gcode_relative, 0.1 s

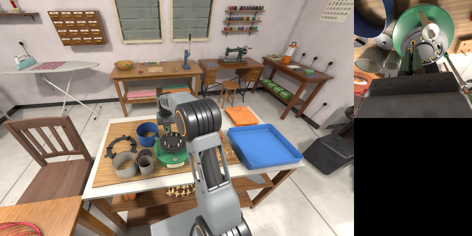R 572 24 198, 0 0 -100, -14 -99 0, 6. Base. Camera 22 140 744, 73 -24 -64, -31 -95 0

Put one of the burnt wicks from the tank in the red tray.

G91 G1 X-0.4 Y0.4 Z5.6 A0.0 B0.0 C0.0 S0.0
